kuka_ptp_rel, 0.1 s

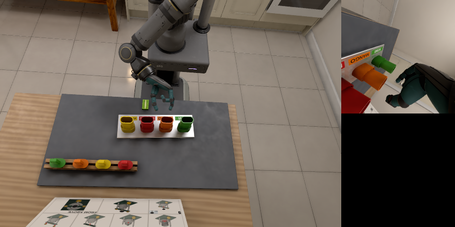R joints -40 29 -76 132 103 90 149, 468 -26 138, 90 9 -42, -10 99 0, 23, tips 13 15 104, 13 64 105, 5 37 62. Torso joints 495. Base. Camera 805 -59 782, -44 8 -90, -2 100 10

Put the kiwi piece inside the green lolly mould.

PTP_REL {A1 0.94, A2 1.22, A3 -0.99, A4 0.50, A5 -2.30, A6 0.51, A7 1.73}
